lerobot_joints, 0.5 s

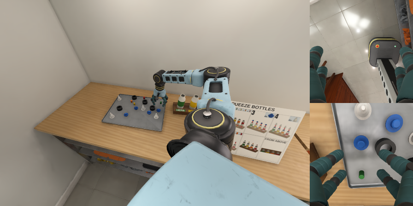R joints 70 87 -88 87 90 -72 -22, 398 -542 80, -1 0 -100, 93 36 -1, 52, tips 19 -34 131, 19 34 131, -19 34 131, -19 -33 131. L joints 105 70 -94 103 -83 98 -57, 454 342 265, 0 0 -100, 0 -100 0, 112, tips 19 66 131, 19 -66 131, -19 -66 131, -19 66 131. Torso joints 781. Base. Head -54 44. Camera 101 -68 624, 41 -58 -70, -81 -58 0
{"right_j1.pos": 70.4, "right_j2.pos": 87.5, "right_j3.pos": -88.4, "right_j4.pos": 86.6, "right_j5.pos": 90.1, "right_j6.pos": -72.1, "right_j7.pos": -22.2, "right_grip.pos": 46, "right_thumb_x.pos": 18.7, "right_thumb_y.pos": -34.1, "right_thumb_z.pos": 131.0, "right_index_x.pos": 18.6, "right_index_y.pos": 34.0, "right_index_z.pos": 131.0, "right_middle_x.pos": -18.6, "right_middle_y.pos": 34.0, "right_middle_z.pos": 131.1, "right_ring_x.pos": -18.6, "right_ring_y.pos": -33.3, "right_ring_z.pos": 130.6, "left_j1.pos": 105.1, "left_j2.pos": 70.2, "left_j3.pos": -94.3, "left_j4.pos": 103.3, "left_j5.pos": -82.7, "left_j6.pos": 98.4, "left_j7.pos": -56.6, "left_grip.pos": 100, "left_thumb_x.pos": 18.6, "left_thumb_y.pos": 66.1, "left_thumb_z.pos": 131.0, "left_index_x.pos": 18.6, "left_index_y.pos": -66.1, "left_index_z.pos": 131.0, "left_middle_x.pos": -18.6, "left_middle_y.pos": -66.1, "left_middle_z.pos": 131.0, "left_ring_x.pos": -18.6, "left_ring_y.pos": 66.1, "left_ring_z.pos": 131.0, "t1.pos": 780.7, "forward.pos": 0.0, "left.pos": 0.0, "turn_left.pos": 0.0, "pan.pos": -54.5, "tilt.pos": 44.2}

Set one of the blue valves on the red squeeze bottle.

{"right_j1.pos": 69.4, "right_j2.pos": 86.8, "right_j3.pos": -89.1, "right_j4.pos": 85.6, "right_j5.pos": 90.3, "right_j6.pos": -70.3, "right_j7.pos": -22.6, "right_grip.pos": 25, "right_thumb_x.pos": 18.7, "right_thumb_y.pos": -22.1, "right_thumb_z.pos": 131.0, "right_index_x.pos": 18.6, "right_index_y.pos": 22.0, "right_index_z.pos": 131.0, "right_middle_x.pos": -18.6, "right_middle_y.pos": 22.0, "right_middle_z.pos": 131.1, "right_ring_x.pos": -18.6, "right_ring_y.pos": -22.3, "right_ring_z.pos": 131.6, "left_j1.pos": 105.1, "left_j2.pos": 70.2, "left_j3.pos": -94.3, "left_j4.pos": 103.2, "left_j5.pos": -82.7, "left_j6.pos": 98.3, "left_j7.pos": -56.6, "left_grip.pos": 100, "left_thumb_x.pos": 18.6, "left_thumb_y.pos": 66.1, "left_thumb_z.pos": 131.0, "left_index_x.pos": 18.6, "left_index_y.pos": -66.1, "left_index_z.pos": 131.0, "left_middle_x.pos": -18.6, "left_middle_y.pos": -66.1, "left_middle_z.pos": 131.0, "left_ring_x.pos": -18.6, "left_ring_y.pos": 66.1, "left_ring_z.pos": 131.0, "t1.pos": 780.6, "forward.pos": 0.1, "left.pos": 0.0, "turn_left.pos": 0.0, "pan.pos": -54.3, "tilt.pos": 44.3}
